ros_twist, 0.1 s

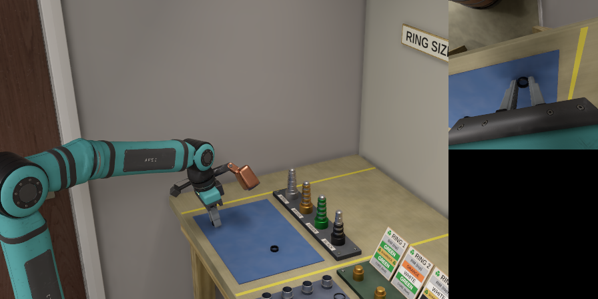R 546 233 15, 21 1 -98, -3 100 0, 23. Camera 71 -1310 999, 29 86 -43, 94 -33 -4

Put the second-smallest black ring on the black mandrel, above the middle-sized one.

twist: {linear: {x: 0.027, y: -0.023, z: 0.090}, angular: {x: 0.00, y: 0.00, z: 0.00}}
gripper: {position: 0.013}
